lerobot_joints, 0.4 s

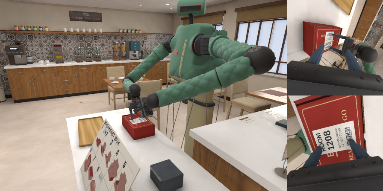R joints 43 25 -73 112 52 -89 169, 567 76 953, -2 18 -98, 100 -4 -3, 80. L joints 83 67 -114 113 -40 36 3, 622 240 1072, -3 -82 -57, -1 -57 82, 60. Torso joints 922. Base. Camera 1085 1182 1499, -44 -85 -29, -89 46 0
{"right_j1.pos": 42.5, "right_j2.pos": 25.1, "right_j3.pos": -72.5, "right_j4.pos": 111.9, "right_j5.pos": 51.8, "right_j6.pos": -89.3, "right_j7.pos": 168.8, "right_grip.pos": 72, "left_j1.pos": 82.9, "left_j2.pos": 67.0, "left_j3.pos": -113.5, "left_j4.pos": 113.3, "left_j5.pos": -40.2, "left_j6.pos": 36.3, "left_j7.pos": 2.7, "left_grip.pos": 55, "t1.pos": 921.6, "forward.pos": 0.0, "left.pos": 0.0, "turn_left.pos": 0.0}

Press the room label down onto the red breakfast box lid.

{"right_j1.pos": 42.1, "right_j2.pos": 25.1, "right_j3.pos": -72.7, "right_j4.pos": 111.3, "right_j5.pos": 51.3, "right_j6.pos": -88.8, "right_j7.pos": 168.5, "right_grip.pos": 72, "left_j1.pos": 82.9, "left_j2.pos": 67.0, "left_j3.pos": -113.5, "left_j4.pos": 113.2, "left_j5.pos": -40.2, "left_j6.pos": 36.4, "left_j7.pos": 2.7, "left_grip.pos": 55, "t1.pos": 921.4, "forward.pos": 0.0, "left.pos": 0.0, "turn_left.pos": 0.0}
